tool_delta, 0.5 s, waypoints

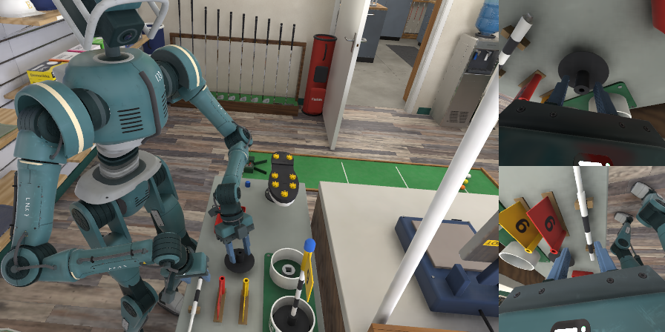R -100 763 553, 26 92 31, -97 26 3, 45. L 15 791 664, 21 94 -27, 80 -1 60, 46. Base. Camera 836, 3 56 82, 100 -6 0

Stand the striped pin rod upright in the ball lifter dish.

R500500500 L502500505500500500460
